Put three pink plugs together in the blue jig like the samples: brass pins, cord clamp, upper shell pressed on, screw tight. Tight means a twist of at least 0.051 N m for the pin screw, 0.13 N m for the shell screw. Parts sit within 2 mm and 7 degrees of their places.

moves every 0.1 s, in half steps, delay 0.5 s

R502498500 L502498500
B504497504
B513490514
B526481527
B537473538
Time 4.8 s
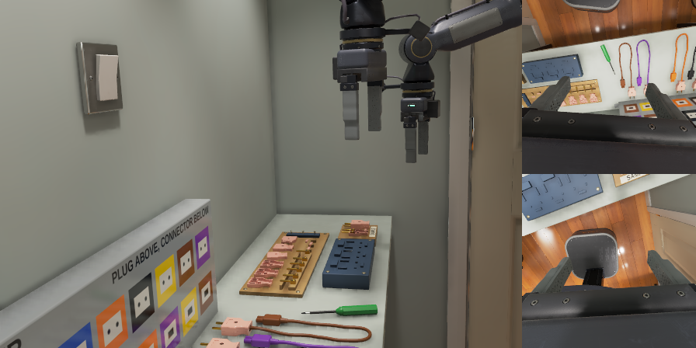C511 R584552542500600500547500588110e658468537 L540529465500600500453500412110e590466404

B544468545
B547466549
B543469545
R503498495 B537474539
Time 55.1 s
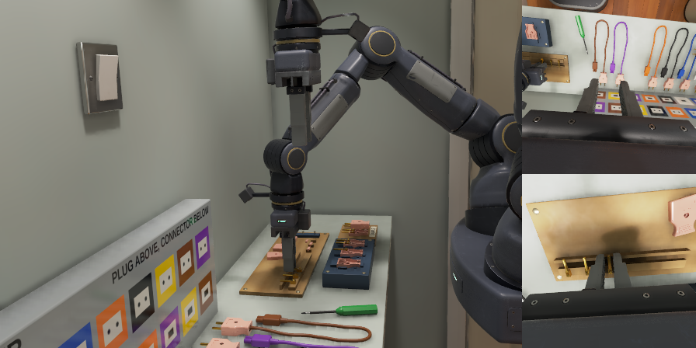C511 R511602516500600500525500597012e563495549 L514529448501600500475500403030e587466419

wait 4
R502478502
R507458505
R525450509e528470523
R545454517e539464528
R572472527
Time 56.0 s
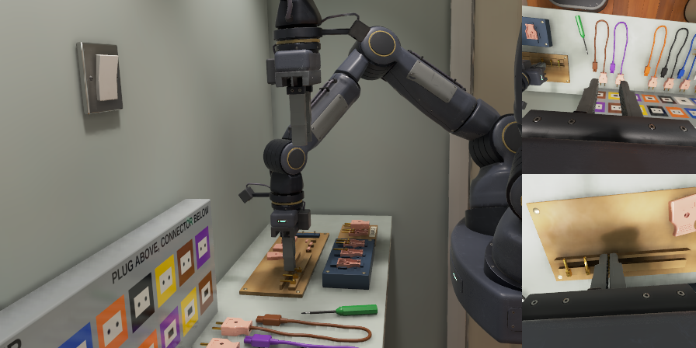C511 R511602516500600500525500597002e563495549 L514529448501600500475500403030e587466419

R590488535
R590496535
R576500530
R551510519
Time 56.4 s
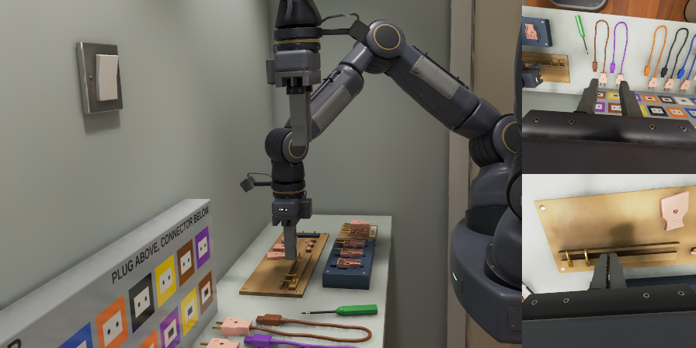C511 R514594517500600500525500597002e569488552 L514529448501600500475500403030e587466419

R527516510
R509514504
R504508501
hold
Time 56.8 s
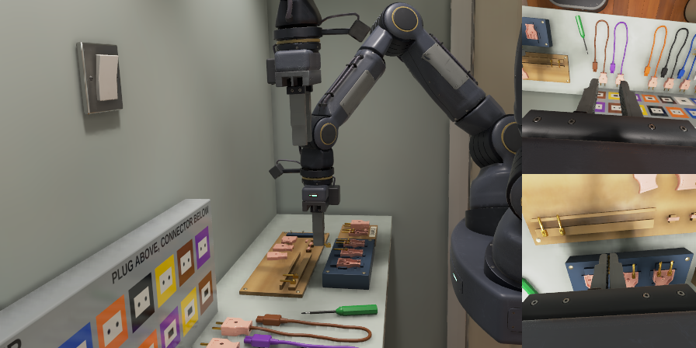C511 R531592524500600500525500597002e580480558 L514529448501600500475500403030e587466419

R502500500
hold
hold
hold
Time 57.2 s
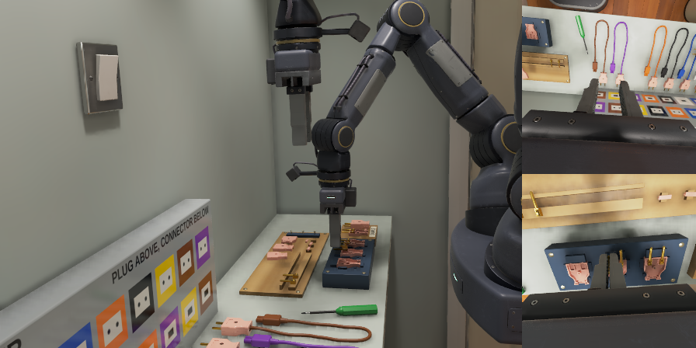C511 R536595526500600500525500597002e580480558 L514529448501600500475500403030e587466419

R500504500
R500506500
R502506502
R502504502
R500502500
R498502500
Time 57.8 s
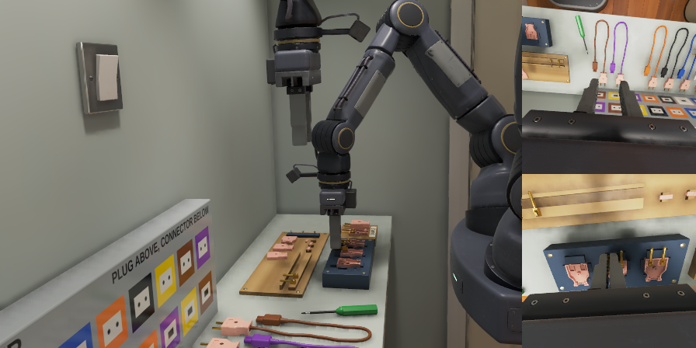C511 R536595526500600500525500597002e580480558 L514529448501600500475500403030e587466419

R500504500
R502506502
hold
hold
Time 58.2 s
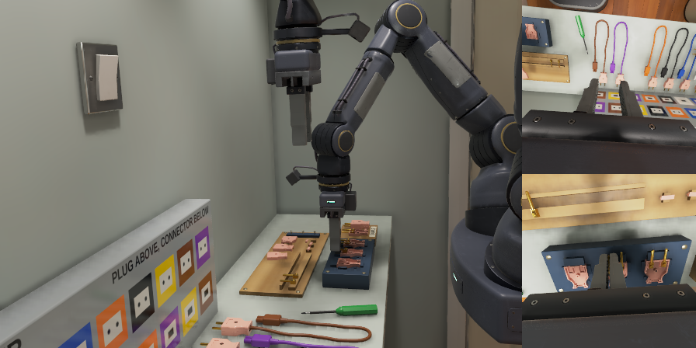C511 R536596526500600500525500597002e579481557 L514529448501600500475500403030e587466419

hold
R502498500498498500510
R502498500498498500507
R502500500500500500500
